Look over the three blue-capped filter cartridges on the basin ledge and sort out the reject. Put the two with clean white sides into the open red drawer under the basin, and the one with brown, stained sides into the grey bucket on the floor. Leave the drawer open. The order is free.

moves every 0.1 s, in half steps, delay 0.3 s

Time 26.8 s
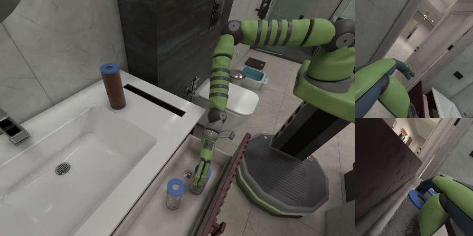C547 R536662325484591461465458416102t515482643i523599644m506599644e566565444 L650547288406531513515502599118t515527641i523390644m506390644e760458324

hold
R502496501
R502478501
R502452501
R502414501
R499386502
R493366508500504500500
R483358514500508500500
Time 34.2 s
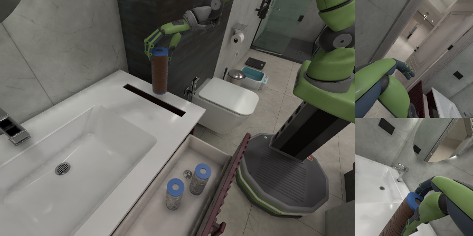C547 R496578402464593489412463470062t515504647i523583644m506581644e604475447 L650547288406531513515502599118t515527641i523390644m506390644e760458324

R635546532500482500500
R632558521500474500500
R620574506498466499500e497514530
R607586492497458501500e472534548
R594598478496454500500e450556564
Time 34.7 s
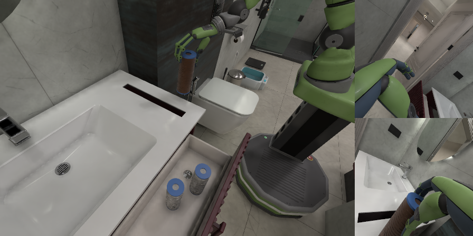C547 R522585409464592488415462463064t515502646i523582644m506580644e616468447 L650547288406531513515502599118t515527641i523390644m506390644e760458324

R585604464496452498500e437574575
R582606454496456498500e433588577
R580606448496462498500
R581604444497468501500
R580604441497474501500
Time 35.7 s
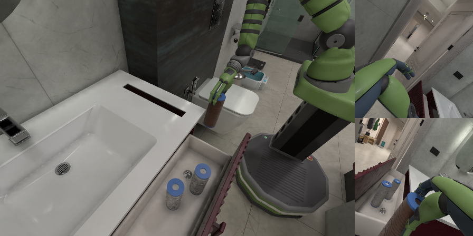C547 R557626393474592469441460430064t515502646i523582644m506580644e593501470 L650547288406531513515502599118t515527641i523390644m506390644e760458324

R533622477
R521606486500498500500t501522502m501491498
R514582492
R506550497
hold
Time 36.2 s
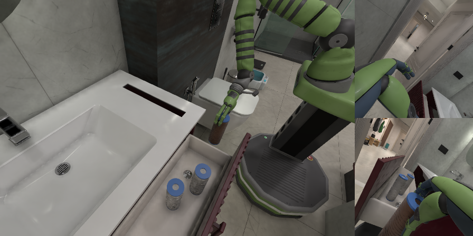C547 R565651386475591468443460428064t515502646i523582644m506580644e580530473 L650547288406532513515502599118t515527641i523390644m506390644e760458324

hold
R502498501
hold
hold
hold
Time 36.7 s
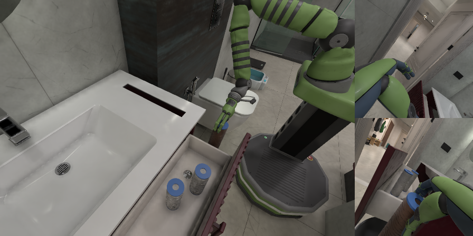C547 R566658386475591468444460428065t515502646i523582644m506581644e579538473 L650547288406531513515502599118t515527641i523390644m506390644e760458324

hold
R500496500
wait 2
R502498501 L504500500
R502504501e503510506 L504506500e500508500
R502514501e503520506 L504516500e500518500
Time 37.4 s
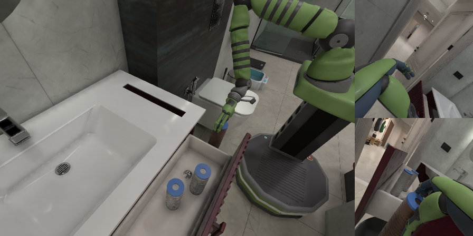C547 R565658386475591468444460428065t515502646i523582644m506581644e579537473 L650547288406531513515502599118t515527641i523390644m506390644e760458324

R502526501e504532505 L502528501e500530500
R502538501e502542501 L502538501e502542501
R503548499e500552500 L503550499e500550500
R503558499e500562500 L504560500e495556497
R503564499e498568499 L504566500e489558494
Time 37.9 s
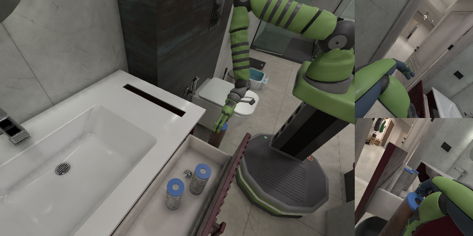C547 R565661386475591468444460428065t515502646i523582644m506581644e579542474 L650550288406531513515502599118t515527641i523390644m506390644e759461324

R502560501e498564499 L504564500e491558495
R502560501t502521503m500491498e500562500 L503562499e493558496
R502554501e500558500 L503558499e498558499
R503556499e500558500 L503556499e500558500
R502552501e500554500 L502552501e504556502
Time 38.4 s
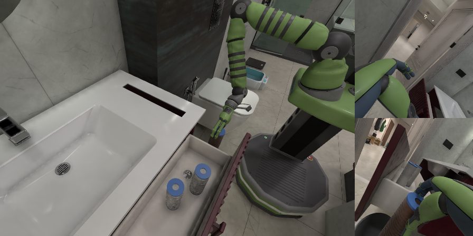C547 R565673386475591468443460428065t515502646i523582644m506581644e579554474 L650563288406531513515502599118t515527641i523390644m506390644e758473323

R502552501e500556500 L504554502e501556503
R502550501e500554500 L504554502e502556501
R502554501e500556500 L504556502e498556499
R503552499e500556500 L502554501e500556500
R503552499e500554500 L503554499e502556501
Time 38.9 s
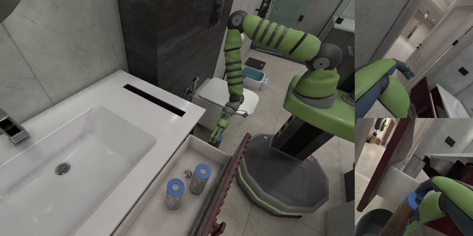C547 R565684386475591468444460428063t515503647i523582644m506580644e579566474 L650574288406531513515502599118t515527641i523390644m506390644e758484323

R503552499e500556500 L503556499e502558501
R502554501e500558500 L504558500e500558500
R502554501e500556500 L504556502e500558500
R502554501e500558500 L502556501e500556500
R502554501e500558500 L502556501e500556500
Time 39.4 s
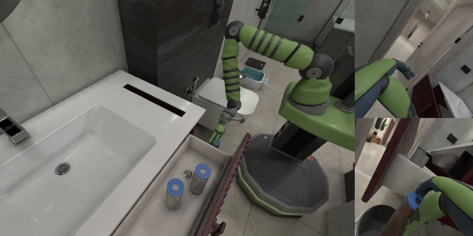C547 R565696386475591468444460428063t515503647i523582644m506580644e579577474 L650585288406531513515502599118t515527641i523390644m506390644e758495323

R502554501e500558500 L503556499e500558500
R502554501e500558500 L503556499e502558501
R502556501e500558500 L503556499e502558501
R502554501e500558500 L502556501e502558501
R502554501e500556500 L504554502e502558501
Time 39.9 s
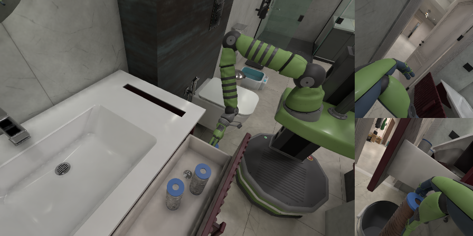C547 R565707386475591468444460428063t515503647i523582644m506580644e579588474 L650597288406531513515502599118t515527641i523390644m506390644e758507323

R502552501e500556500 L504554502e502556501
R502552501e500556500 L504554500e502556501
R501550498e502554501 L503554499e502556501
R501546498e502550501 L503548499e507556504
R501538498e502540501 L502540501e512552507
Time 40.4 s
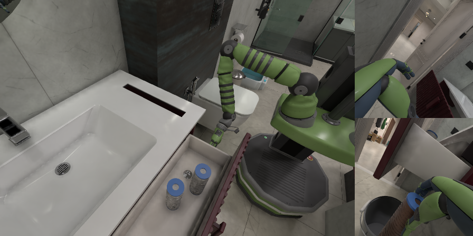C547 R565719386475591468444460428063t515503647i523582644m506580644e579600474 L650608288406531513515502599118t515527641i523390644m506390644e758518323

R502526501e502530501 L502528501e511538506
R502514501e500518500 L502516501e507522504
hold
hold
hold
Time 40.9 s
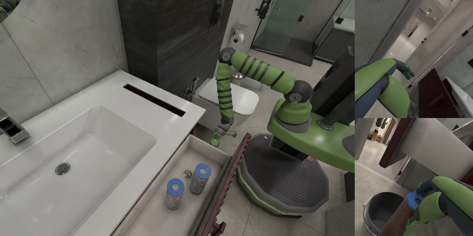C547 R565727386475591468444460428063t515503647i523582644m506580644e579607474 L650617288406531513515502599118t515527641i523390644m506390644e760527324

hold
R486500483496500503500
R472504464494500503500
R450510437493500505500
R437520418493500505500
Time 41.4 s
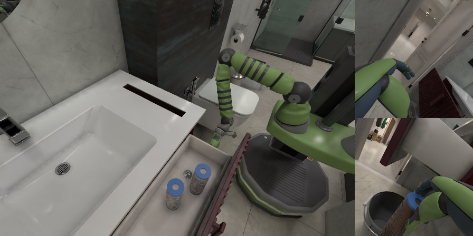C547 R565728386475591468444459428063t515503647i523582644m506580644e579608474 L650617288406531513515502599118t515527641i523390644m506390644e760528324

R428536406494500503500
R424552404497500501500e460574431
R430574412502500496500t501519502i498480497
R435590422507498495500
R444602431510498494500
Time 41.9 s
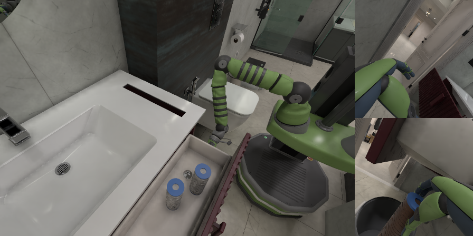C547 R553733370473589464445455430063t515503647i523582644m506580644e572618464 L650617288406532513515502599118t515527641i523390644m506390644e760528324

R447610437510498494500
R451616444510498494500
R452618446510498494500e494600424
R453618447510500494500e501602423
R455618448513500493500e505600419
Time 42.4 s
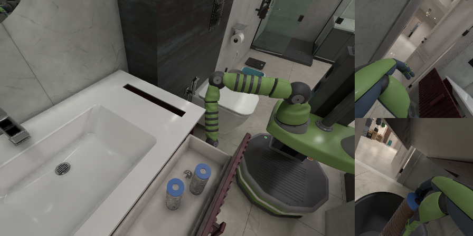C547 R541754356478592469444461427063t515503647i523582645m506580644e567634448 L650617288406531513514502599118t515527641i523390644m506390644e760528324

R459620453513502493500
R464620458513502493500
R472616464
R477606471506502497500
R485592481504502497500
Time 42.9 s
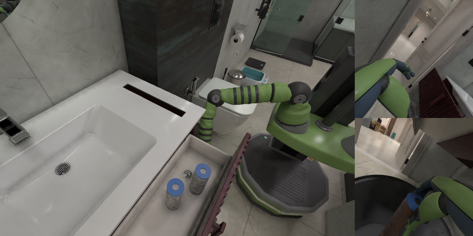C547 R532779347483596476442470424063t515503647i523582645m506580644e568654432 L650617288406532513514502599118t515527641i523390644m506390644e760528324

R491578488
R497560494503502499500
R499544497
R500524500
hold
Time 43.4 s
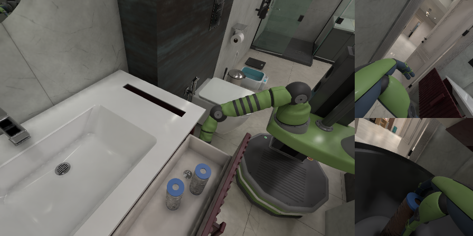C547 R529798343485597479441474424063t515503647i523582645m506580644e575672423 L650617288406531513515502599118t515527641i523390644m506390644e760528324

R499500502
hold
hold
R500498500t500514501i499485497m500494499
R500500500t500505501i500495500m500498500
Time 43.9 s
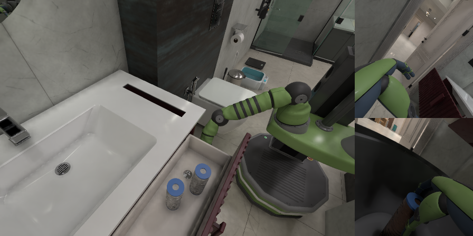C547 R529801343484597480440475424063t515503647i523582645m506580644e577675421 L650617288406531513515502599118t515527641i523390644m506390644e760528324

Rt500499500i500501500m500501500
Rm500501500
Rt501499500i499502500m500502500
R502496501t500499500i500502500m500502500
R502472501t500494499i500505500m500507500
R504444502t500487498i500510499m500512499
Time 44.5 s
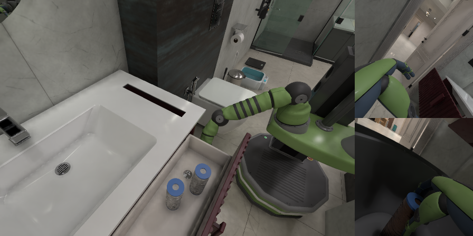C547 R529801343484597480440475424068t515500646i524584645m506582645e577676421 L650617288406531513515502599118t515527641i523390644m506390644e760528324

R509410512499500502500t500486498i500511499m500513499e457416538
R522390526496498503500t500491498e453394554
R537380545495498504500t500496499e456386572
R548378558495498504500t500497499e465384581
R557380567495498504500t500498499e476388587
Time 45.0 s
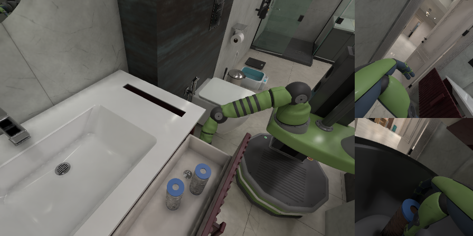C547 R530793343484597480440474424093t515487644i523595644m506595644e572665425 L650617288406531513515502599118t515527641i523390644m506390644e760527324

R560380569493498505500
R561382572491500504500
R563384573490502506500t500500498
R564388575490502506500
R567392577490502506500
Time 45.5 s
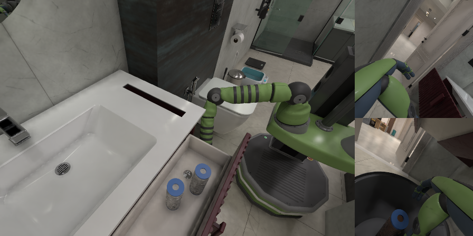C547 R539769355481595476442469424098t515485644i523597644m506597644e567643442 L650617288406531513515502599118t515527641i523390644m506390644e760528324

R565398576490502506500e529424593
R563404573493500505500
R553418561494500503500
R542434548496498503500
R527458530
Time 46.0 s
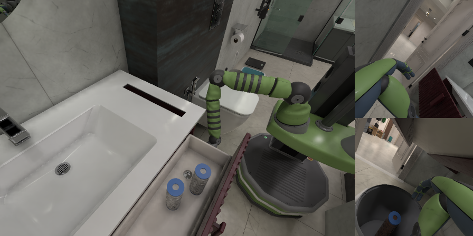C547 R552748370477593470442462428097t515485643i523597644m506597644e570626460 L650617288406531513515502599118t515527641i523390644m506390644e760528324

hold
hold
hold
hold
hold
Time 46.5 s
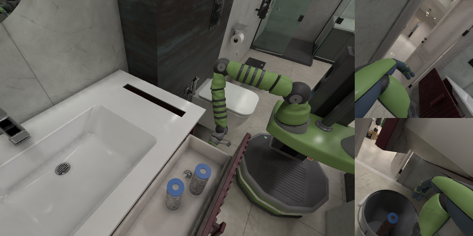C547 R558738377475592468443460428097t515485643i523597644m506597644e574618466 L650617288406531513515502599118t515527641i523390644m506390644e760528324

R503498499499500502500
hold
hold
hold
hold
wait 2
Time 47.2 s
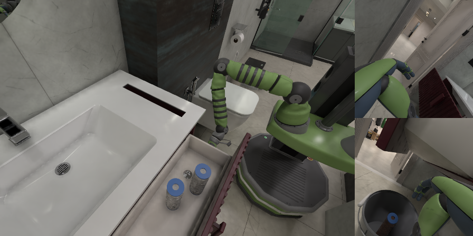C547 R558738377475591468444459428097t515485643i523597644m506597644e574618466 L650617288406531513515502599118t515527641i523390644m506390644e760528324

hold
hold
hold
hold
hold
